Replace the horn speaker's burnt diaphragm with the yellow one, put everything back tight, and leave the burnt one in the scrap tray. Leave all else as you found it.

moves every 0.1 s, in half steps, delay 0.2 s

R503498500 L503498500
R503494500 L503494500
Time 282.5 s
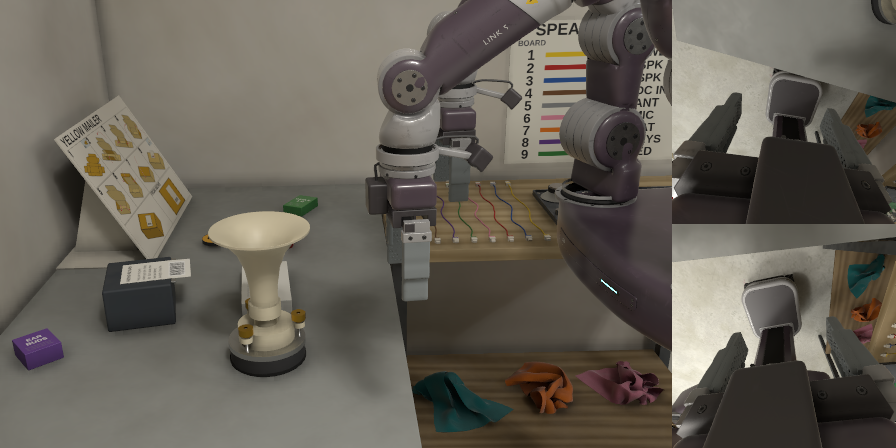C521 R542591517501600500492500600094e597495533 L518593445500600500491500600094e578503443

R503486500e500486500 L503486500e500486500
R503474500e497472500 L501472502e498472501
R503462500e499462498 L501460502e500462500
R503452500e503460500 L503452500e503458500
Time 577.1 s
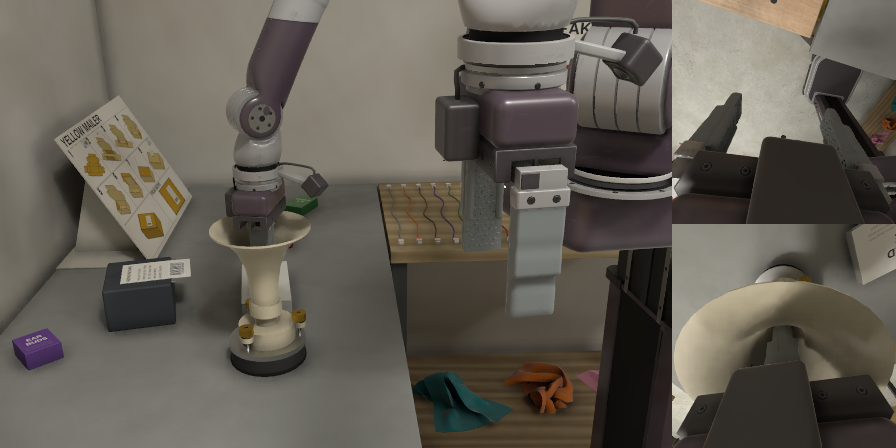C521 R471611489500600500521500598000e507495504 L526554363500600500490500600094e559464413

R501498502500386500500
R503498503501384502500
R503498503501384502500
R501498502501384502500
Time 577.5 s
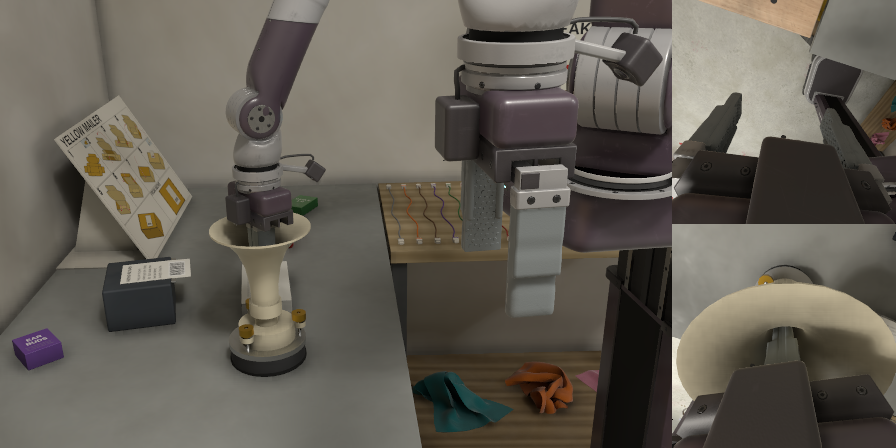C521 R471612488500600500438500579000e507495504 L526554363500600500490500600094e559464413

R501498502501384502500
R503500503501384502500
R503500503500386500500
R501498502500386500500
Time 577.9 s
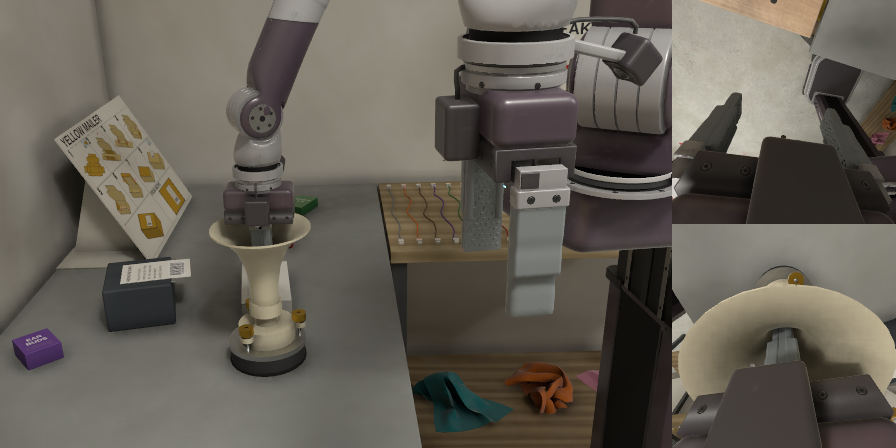C521 R471611488500600500400500490000e507495504 L526554363500600500490500600094e559464413

R501500502501384502500
R501504502501384502500
R501508502501384502500
R501506502501402502530
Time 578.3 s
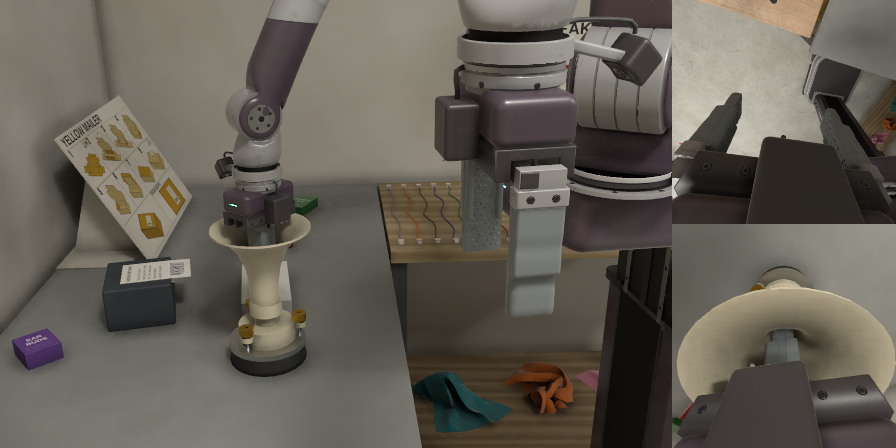C521 R471612489500600500435500424000e507496504 L526554363500600500490500600094e559464413

R503502503500482500500
R503500503497570500500
R503500500497608500500
R503500500500616500500
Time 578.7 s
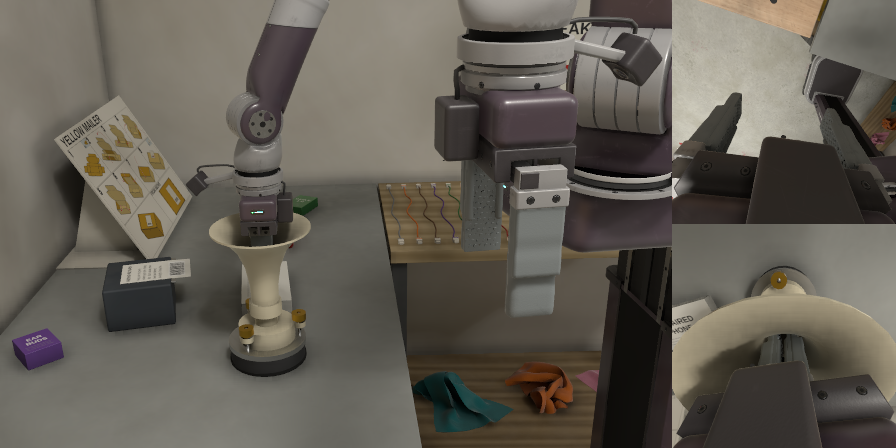C521 R471613489500600501504501400008e506497504 L526554363500600500490500600094e559464413

R501500502500616500500
R504500502498614501500
R504500502497614500500
R504500502497614500500
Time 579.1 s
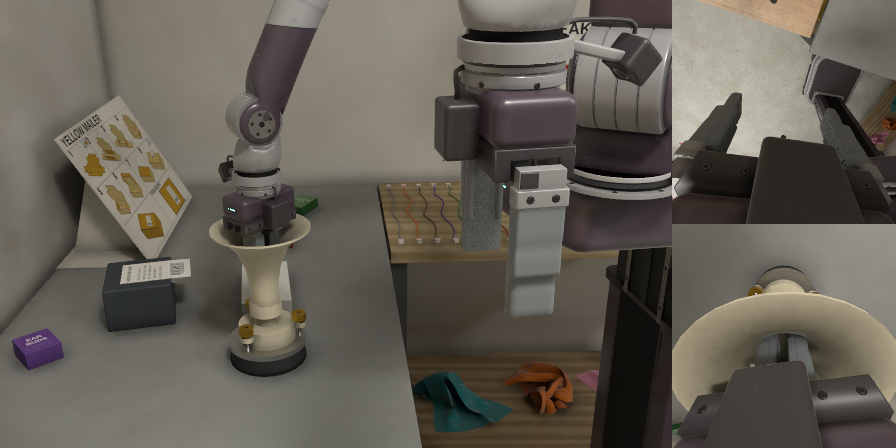C521 R471613489500600500423500436014e506497504 L526554363500600500490500600094e559464413

R504500502497614500500
R504500502497614500500
R504500502497614500500
R504500502497612500500
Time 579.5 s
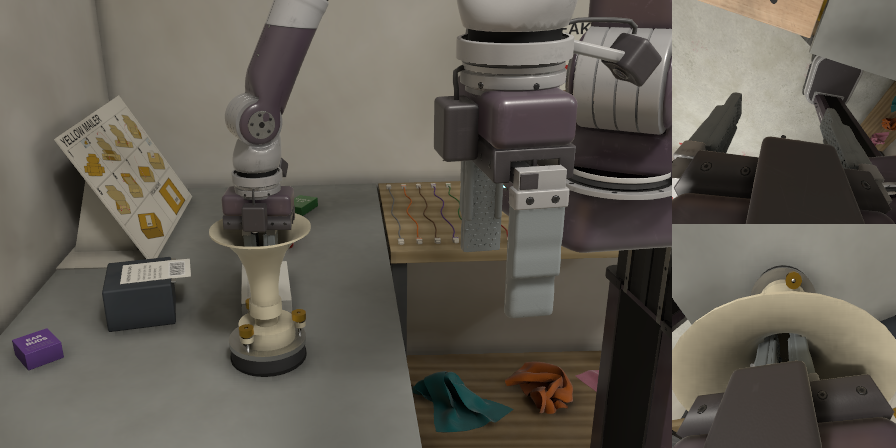C521 R471613489500600501400500507015e506497503 L526554363500600500490500600094e559463413

R504500502496612501500
R506500501496614501500
R506500501496614501500
R506500501496612501500
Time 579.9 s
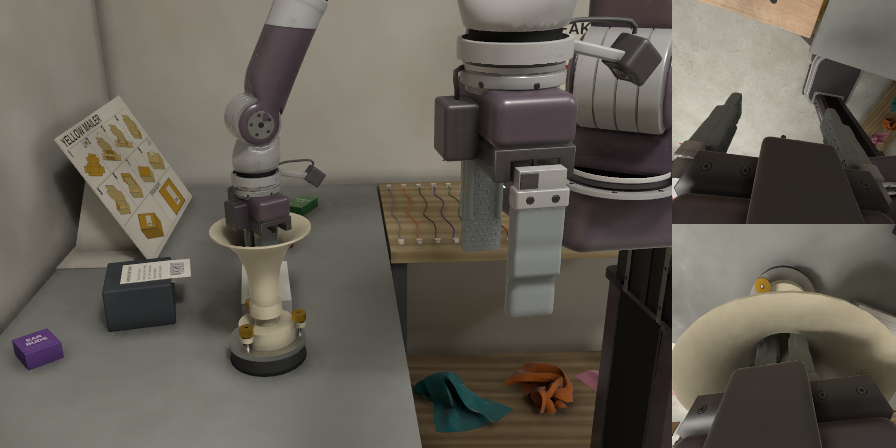C521 R471613489500600501451499587015e506497503 L526554363500600500490500600094e559463413

R506500501496612501500
R506500501496614501500
R506500501496614501500
R504500499496614501500
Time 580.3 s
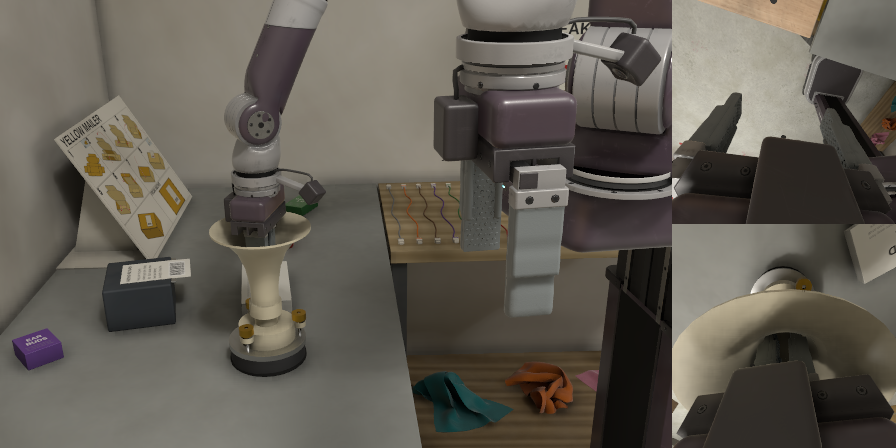C521 R471613489500600501536499593015e506497504 L526554363500600500490500600094e559463413

R504500499496614501500
R504500499497612503500
R504500499497612503500
R504500499496614501500
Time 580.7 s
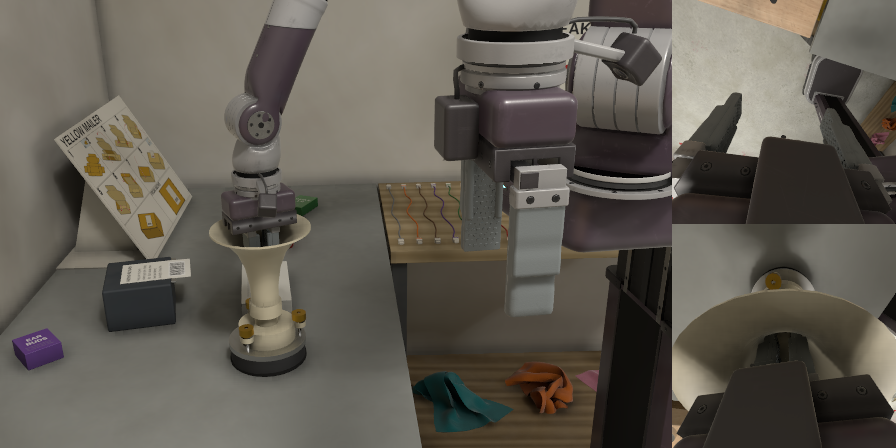C521 R471613489501600501595499532015e506497503 L526554363500600500490500600094e559463413

R503500500496614501500
R503500500497606503500
R503500500497564503500
R503500500497520503500
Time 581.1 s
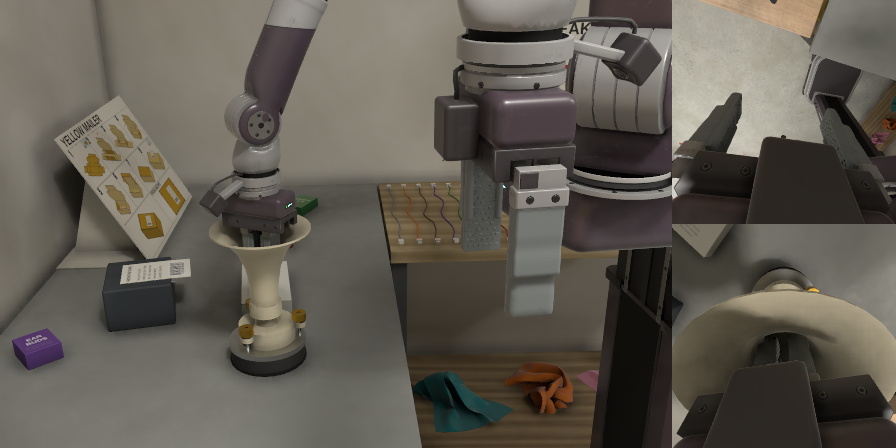C521 R471613489501600501585500448016e506497503 L526554363500600500490500600094e559463413

hold
hold
R503500500498504501492
R503498500498502501492
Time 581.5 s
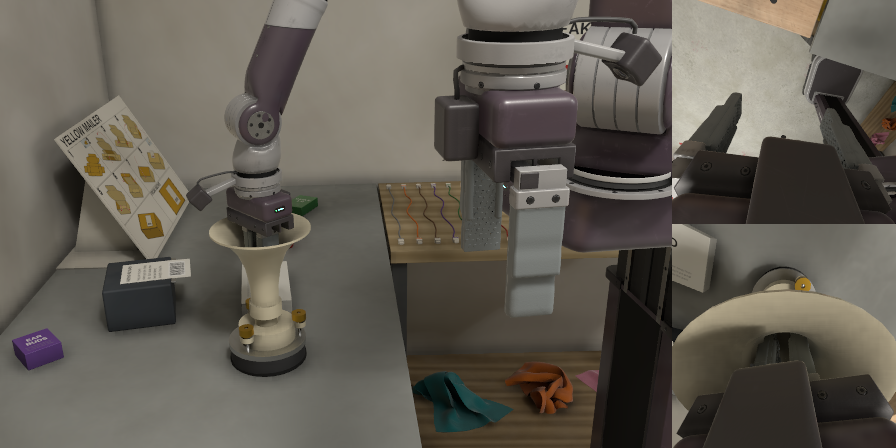C521 R471613489501600501566500425016e506497503 L526554363500600500490500600094e559463413

R503496500498458501495
R503492500498408501500
R503490503498386501500
R503492503498384501500
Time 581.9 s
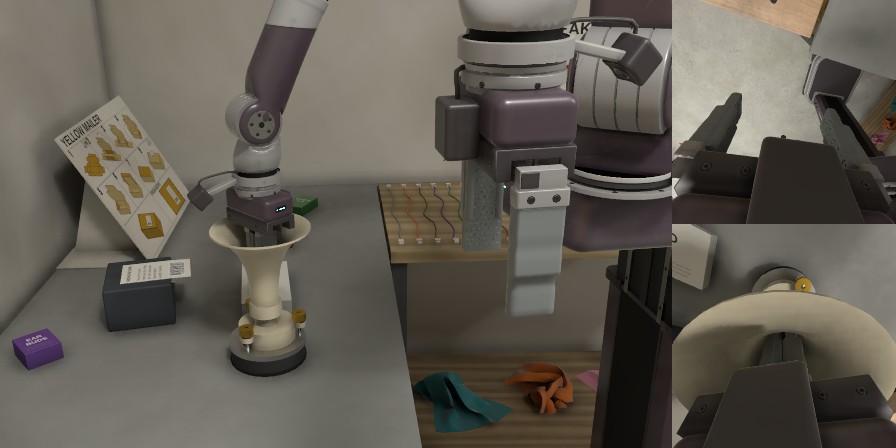C521 R471613489501600501574500433003e506497503 L526554363500600500490500600094e559464413

R501494502501384502500
R501496502501384502500
R501498502500384500500
R501500502500384500500
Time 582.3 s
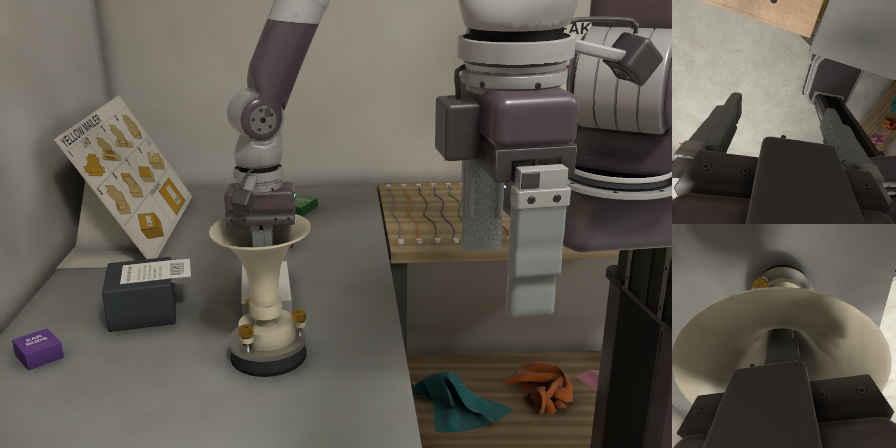C521 R471612489500600500599500514000e507495504 L526554363500600500490500600094e559464413

R501498502501384502500
R501498502501382502500
R503498503502384499500
R503498503502384499500
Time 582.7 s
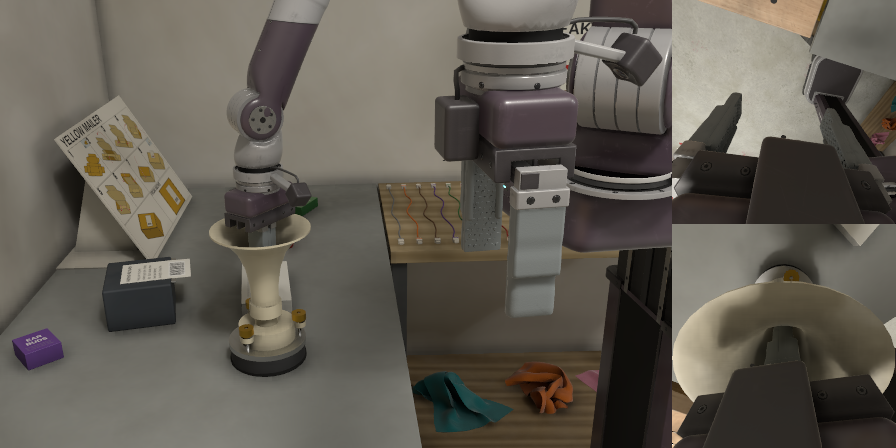C521 R471612488500600500551500586000e507495504 L526554363500600500490500600094e559464413

R501498502501384502500
R501500502501384502500
R503502503500384500500
R501504502500384500500
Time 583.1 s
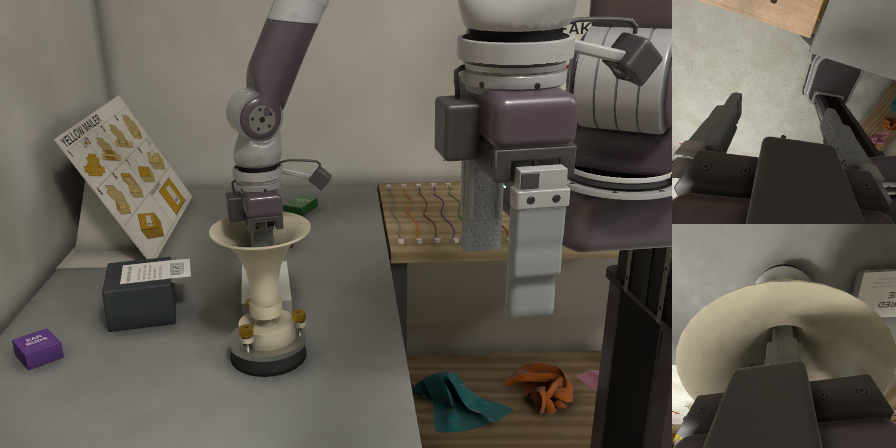C521 R471612489500600500476500597000e507495504 L526554363500600500490500600094e559464413

R501506502501384502500
R501506502501400502530
R501504502500482500500
R503502503500568500500
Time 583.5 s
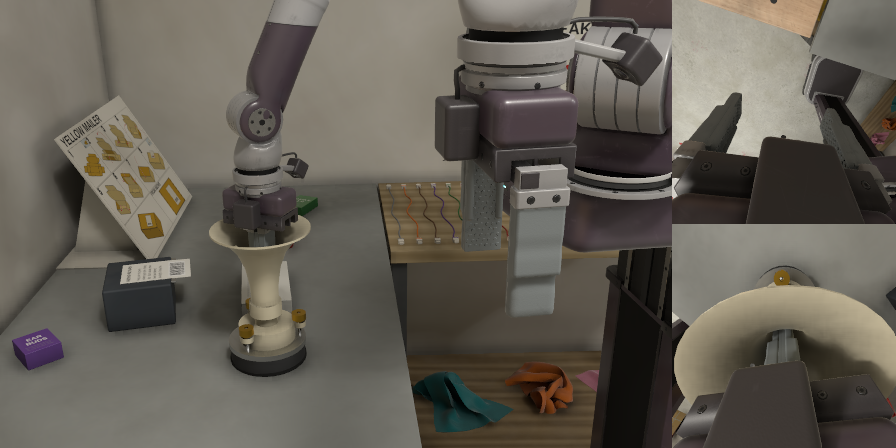C521 R471613488500600500405500532000e506496504 L526554363500600500490500600094e559464413

R504504502500608500500
R504506502499616498500
R504510502499618498500
R504514502499614498500
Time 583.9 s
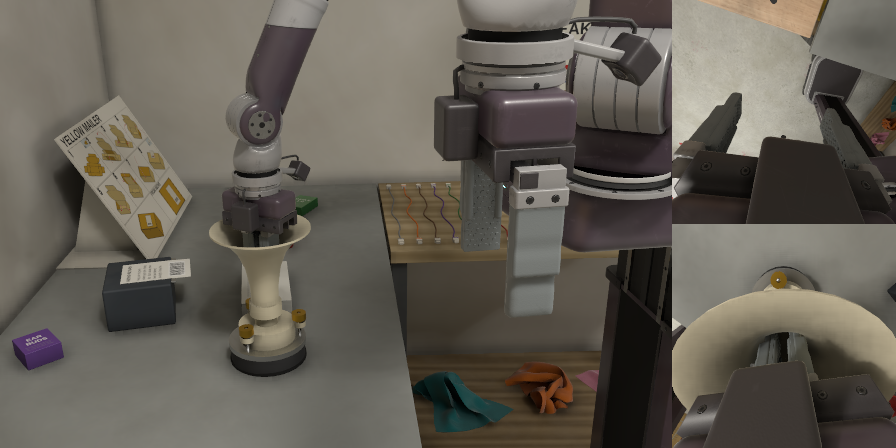C521 R471613488500600500411500547014e506497504 L526554363500600500490500600094e559463413

R504514502497588500500
R506514501497560500500
R506514501497548500500
R506514501497546500500
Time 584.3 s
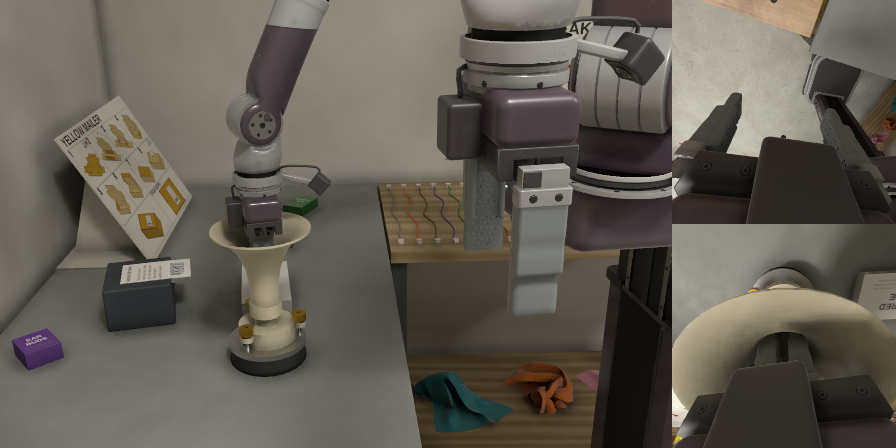C521 R471613489500600501476499597015e506497503 L526554363500600500490500600094e559463413

R506514501497546500500
R506514501497548500500
R506514501497548500500
R506514501497546500500
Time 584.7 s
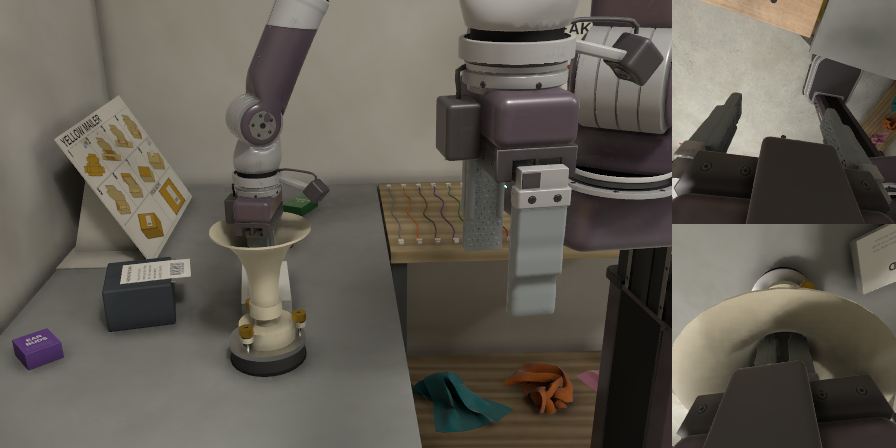C521 R471614489500600501513499599015e506497503 L526554363500600500490500600094e559464413

R506514501497546500500
R506514501497546500500
R506514501497546500500
R504514499497546500500
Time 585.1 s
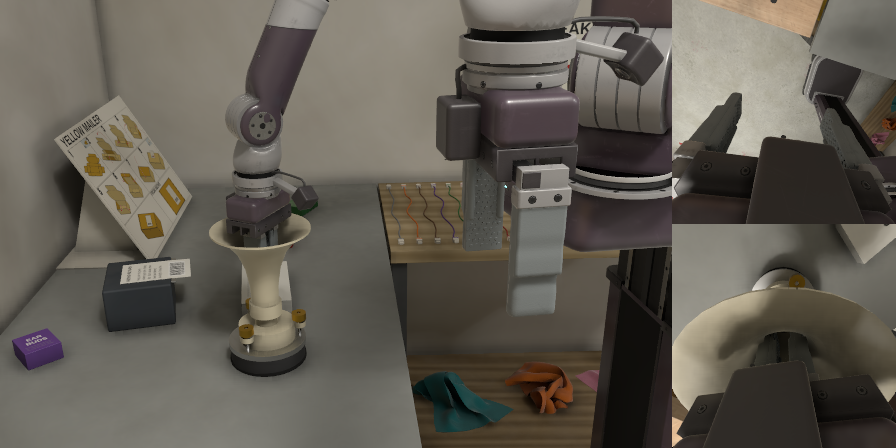C521 R471614489500600501550499586015e506497503 L526554363500600500490500600094e559464413

R504514499496548501500
R504514499496548501500
R504514499496546501500
R504514499496546501500
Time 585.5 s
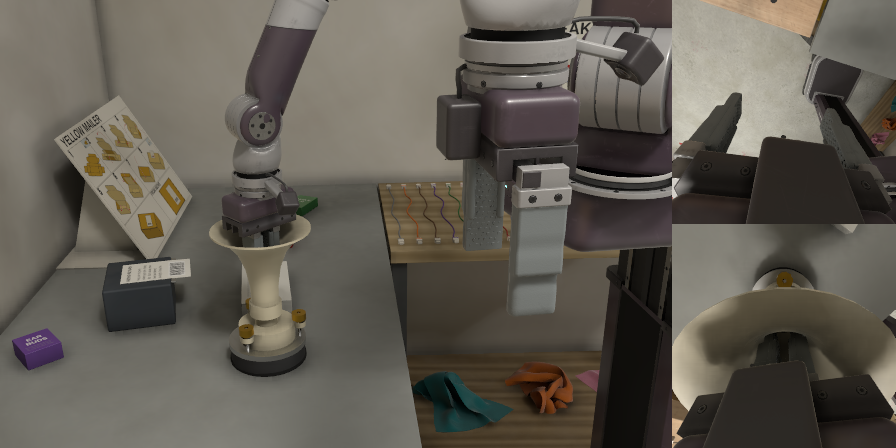C521 R471614489500600502574499567015e506497503 L526554363500600500490500600094e559464413

R504514499496546501500
R504514499496548501500
R504514499496548501500
R504514499496546501500
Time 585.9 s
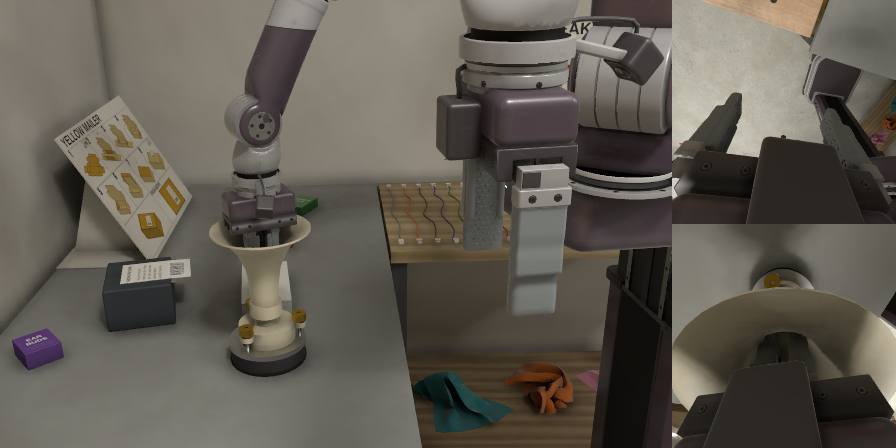C521 R471614489500600502592499538015e505497503 L526554363500600500490500600094e559464413

R504514499496548501500
R501500502500500500500
hold
R501500502
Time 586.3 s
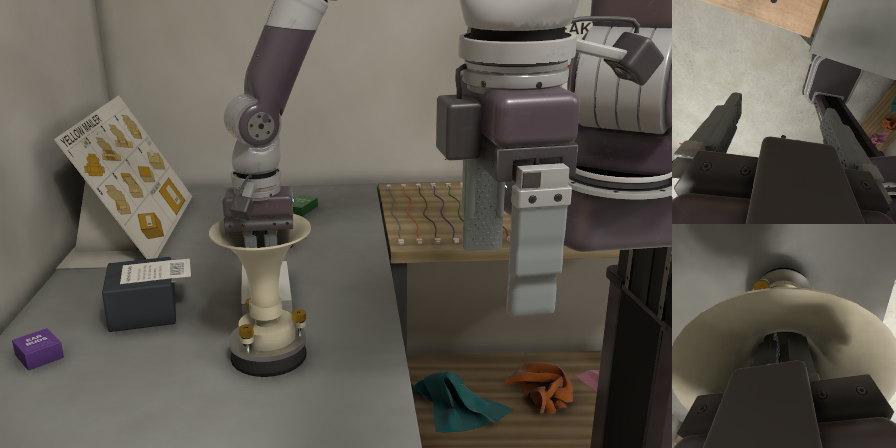C521 R471614489501600502600499501015e505497503 L526554363500600500490500600094e559464413

hold
hold
hold
R501504502498502501500
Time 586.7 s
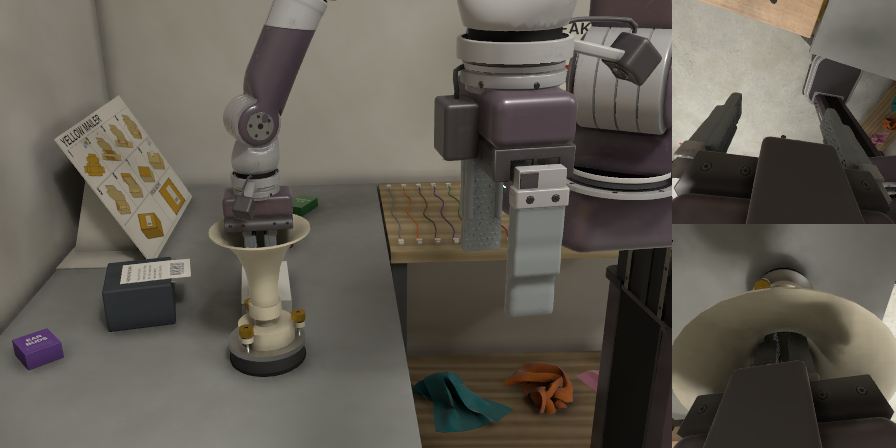C521 R471614489501600502600499509015e505497503 L526554363500600500490500600094e559464413

R503508500498508501500
R503512500496516501500
R500514500496522501500
R500516500496528501500
R500516500496528501500
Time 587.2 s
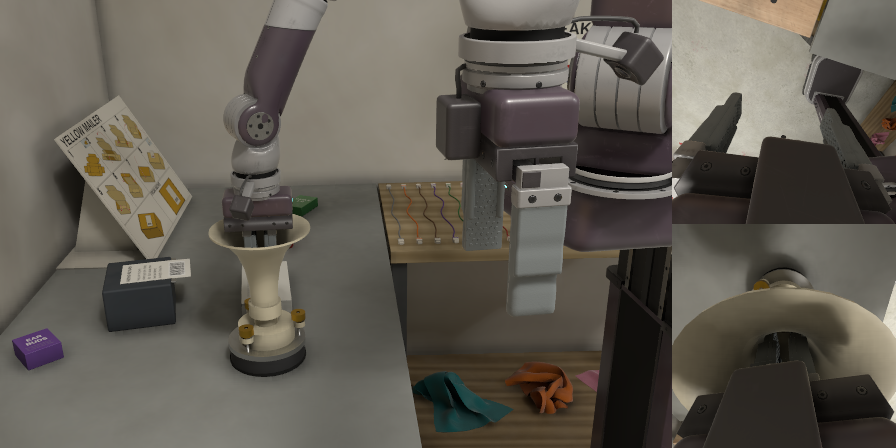C521 R471614489501600502600499504015e505497503 L526554363500600500490500600094e559463413

R501516502496520501500
R501514502496514501500
hold
hold
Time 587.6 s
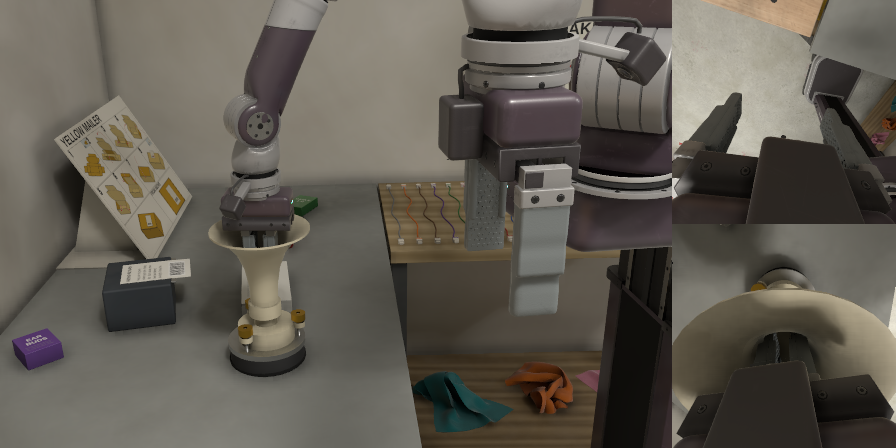C521 R471614489501600501600500492016e505498503 L526554363500600500490500600094e559464413

R501510502
R501504502
hold
R501502502497510503492
R501502502497508503492
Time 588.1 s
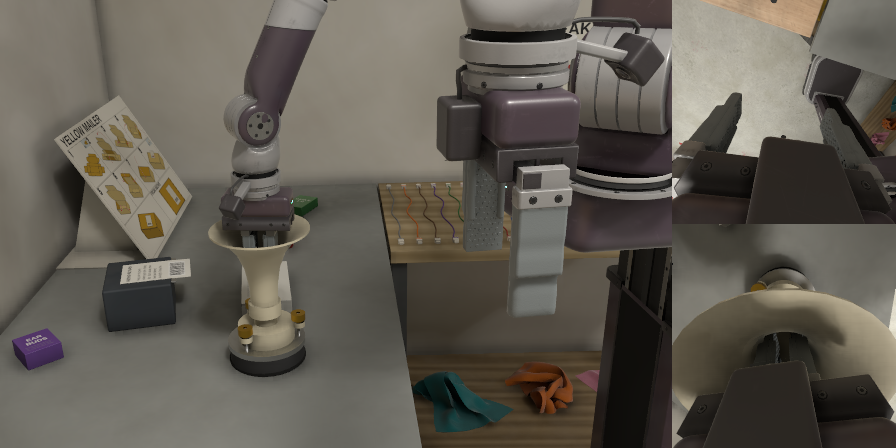C521 R471614489501600501600500491016e505497503 L526554363500600500490500600094e559464413

R501504502498506501494
R501502502497504500494
hold
hold
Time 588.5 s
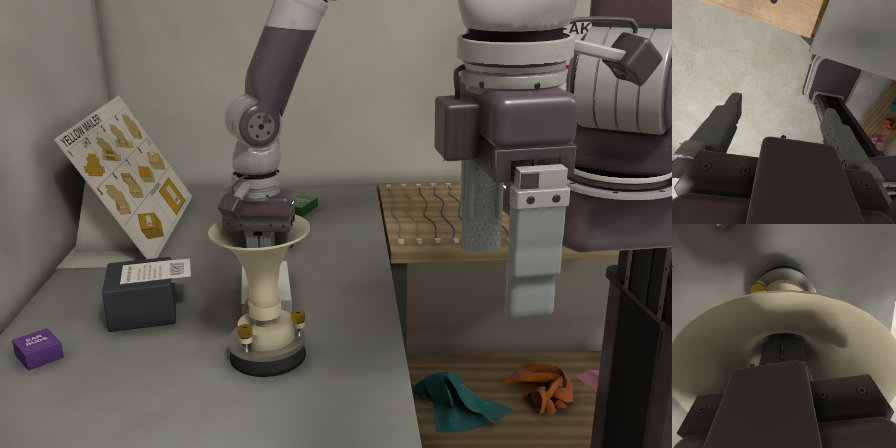C521 R471614489500600501599500488003e505498503 L526554363500600500490500600094e559464413

R503496503
R503484503
R501468502
R501442502
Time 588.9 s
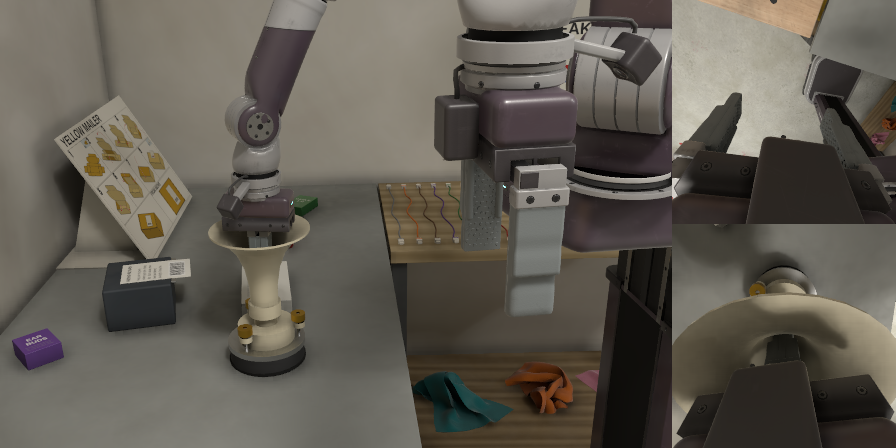C521 R471614489500600500599500487000e505497504 L526554363500600500490500600094e559463413

R504420502
R505412503
R505414503502498499500
R513436507502486499500
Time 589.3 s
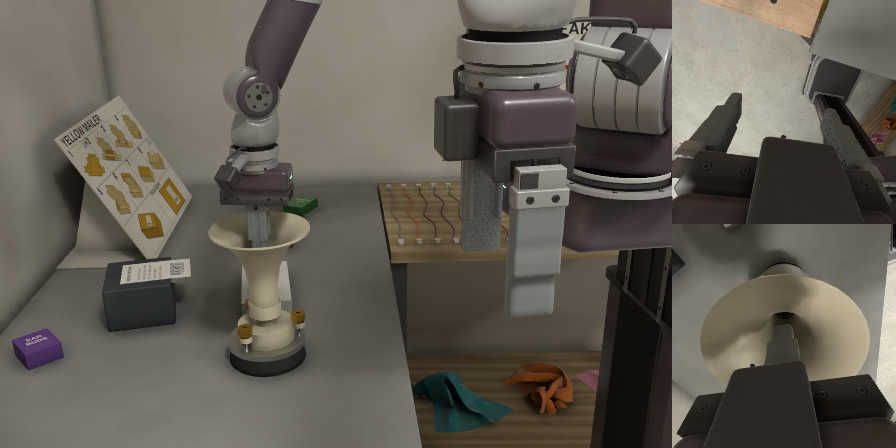C521 R471602489500600499599500487000e510489506 L526554363500600500490500600094e559463413

R526462513502468499500
R547484523502440499500
R566496531500416500540
R577498535500404500540
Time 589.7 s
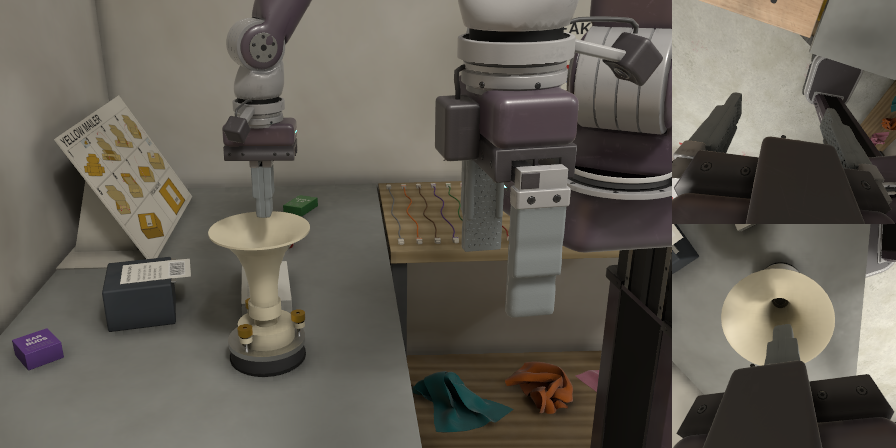C521 R473588490500600500600500499000e517479509 L526554363500600500490500600094e559464413

R581498537502398499540
R583500536502396499540
R582502534502396499540
R577502535502402499513
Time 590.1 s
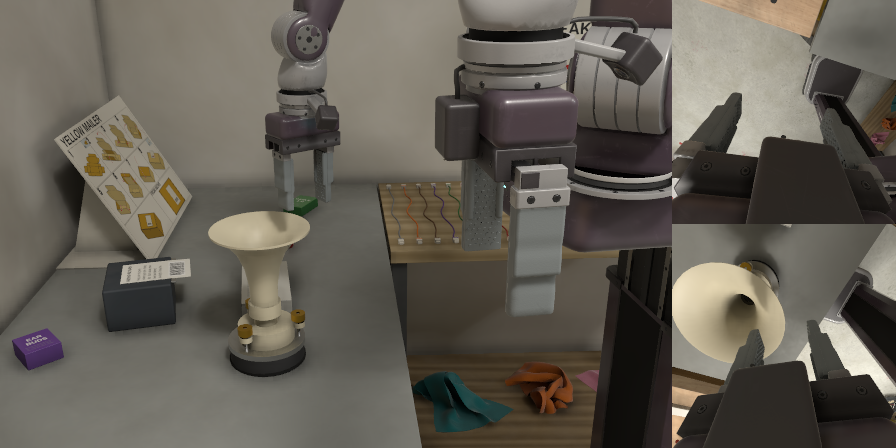C521 R489588497499600500577501564053e526473513 L526554363500600500490500600094e559464413

R571500533502410499500
R553500524502434499500
R534500516502458499500
R518500509502480499500
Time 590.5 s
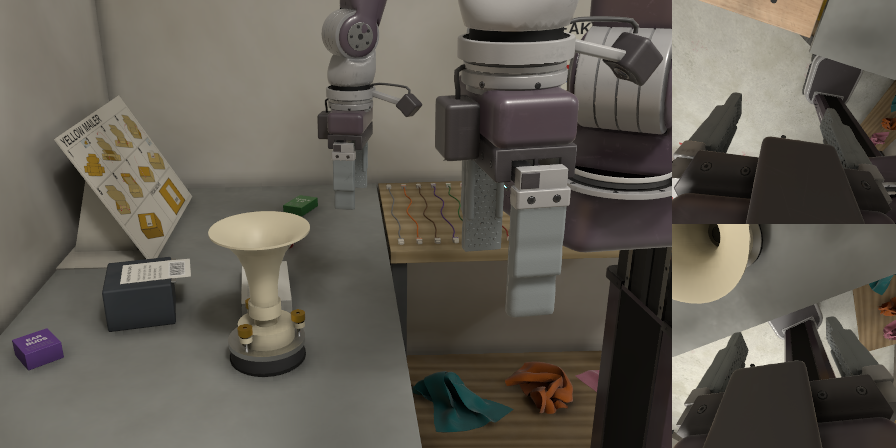C521 R505588504500600500513500599094e536468517 L526554363500600500490500600094e559464413

hold
hold
hold
hold
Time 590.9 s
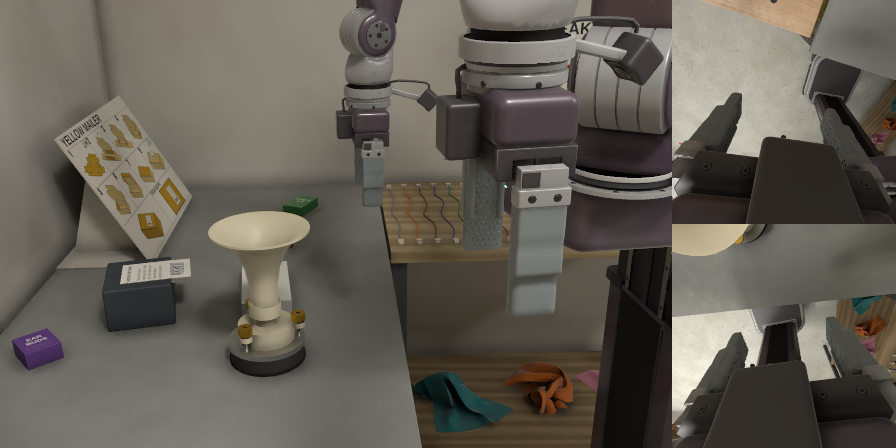C521 R510588506500600500493500600094e539467518 L526554363500600500490500600094e559464413

hold
hold
hold
hold
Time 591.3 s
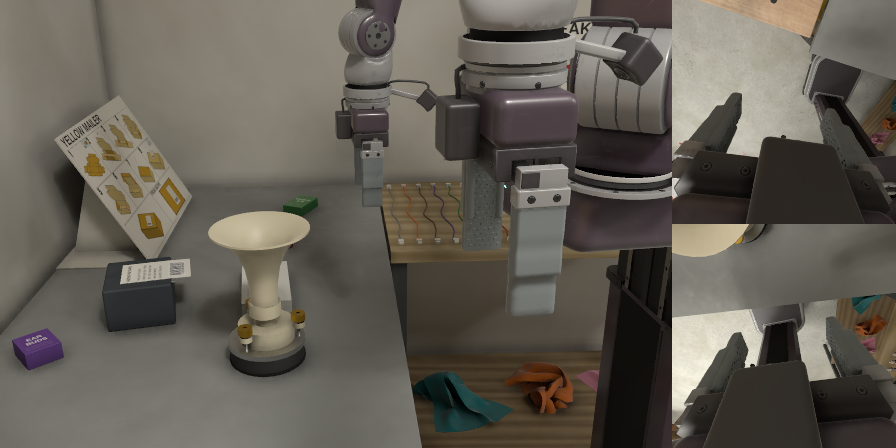C521 R510588506500600500493500600094e538467518 L526554363500600500490500600094e559464413

hold
hold
hold
hold
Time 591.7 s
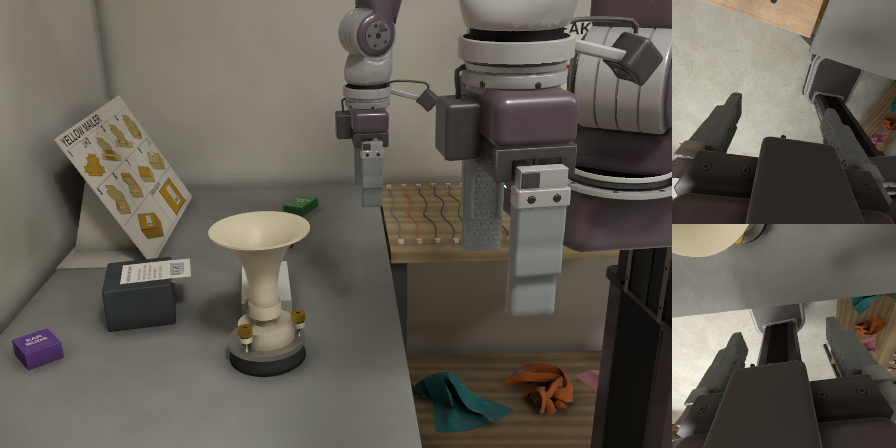C521 R510588506500600500493500600094e538467518 L526554363500600500490500600094e559464413

done
